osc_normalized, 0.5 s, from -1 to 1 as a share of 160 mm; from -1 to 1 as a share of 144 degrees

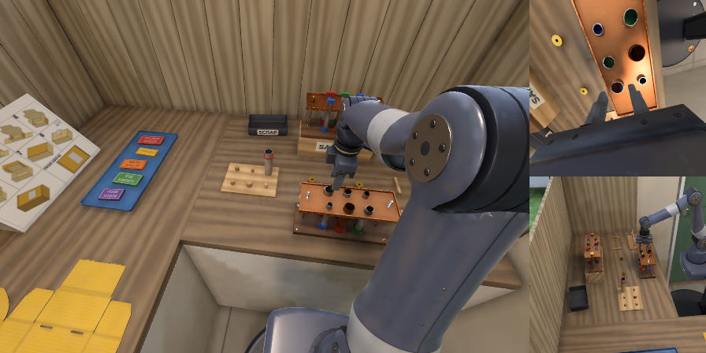R 486 36 195, 1 0 -100, -100 -3 -1, 39. Base. Camera 19 167 702, 66 11 -74, 17 -99 0

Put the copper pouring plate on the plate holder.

[-0.438, -0.133, -0.206, 0.000, 0.000, 0.000, 0.29, 0.000, 0.000, 0.000]
